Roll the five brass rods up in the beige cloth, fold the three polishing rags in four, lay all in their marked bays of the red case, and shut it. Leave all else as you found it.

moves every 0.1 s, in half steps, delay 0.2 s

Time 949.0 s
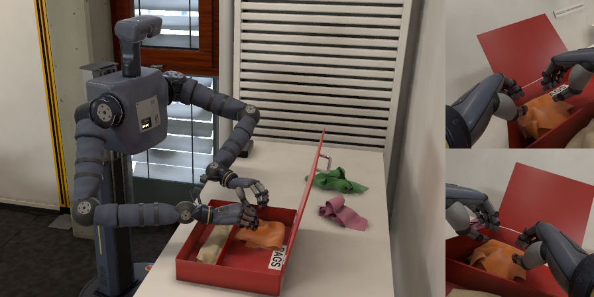C522 R522718623569568524572435475020t515529625i521564626m504564625r487565622l472567609e391700612 L528714643543570443435568534020t515471624i521436626m504436625r488435622l472433609e525665745

R472496507 L473498509
R466494505 L468496509e499500494
R468494504 L469494511
R474490503 L475492509501500502500
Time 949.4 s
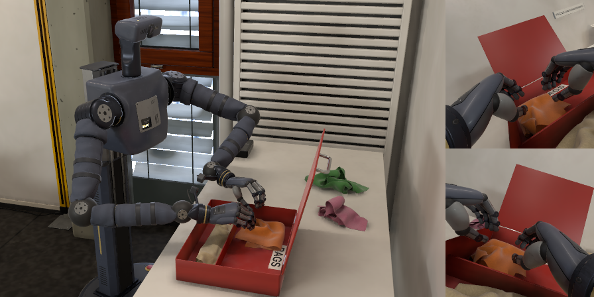C522 R518717624570568523572435475020t515529625i521564626m504564625r487565622l472567609e388701613 L524713644543570443435568534020t515471624i521436626m504436625r488435622l472433609e525666745

R479484503498500504500 L483490510503502505500
R479480500497500506500 L485484511503502505500
R483474498500500507500 L488478511501502506500
R484468496500500507500 L488472511502502508500
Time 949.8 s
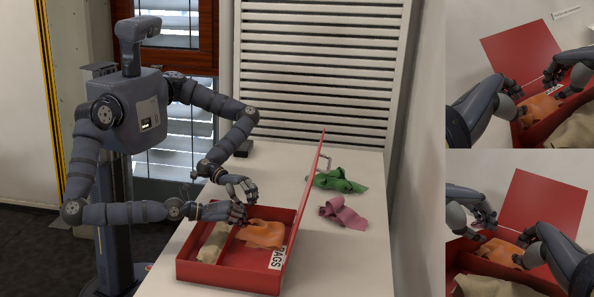C522 R512715625569569523573436476020t515529625i521564626m504564625r487565622l472567609e382700613 L519712646541571443434566535020t515471624i521436626m504436625r488435622l472433609e525666745

R485462495497500506500 L491468512504502507500e508472507
R489460493497500506500 L495466512503502505500
R494464494499500505500 L499472510501500506500
R497474495 L500480507500500504500
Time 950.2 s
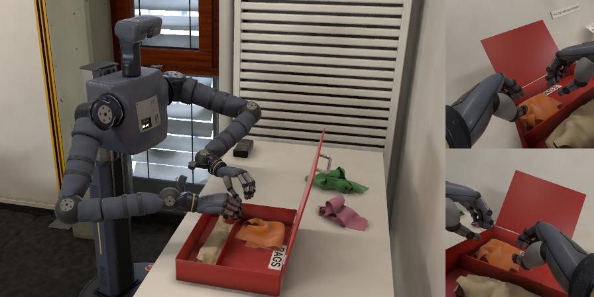C522 R508708624565573522576439476020t515529625i521564626m504564625r487565622l472567609e379696609 L516706649537574444431562537020t515471624i521436626m504436625r488435622l472433609e527662747

R499486498499498503500 L502488503
hold
R500500500500500500500
hold
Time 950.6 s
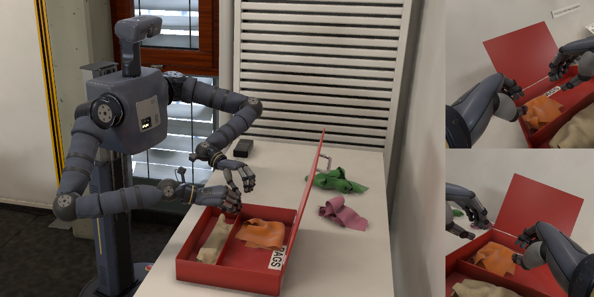C522 R507703623563575521578441477020t515529625i521564626m504564625r487565622l472567609e380692605 L516701651535576445429560538020t515471624i521436626m504436625r488435622l472433609e528659749

hold
hold
B500500508
B500500521
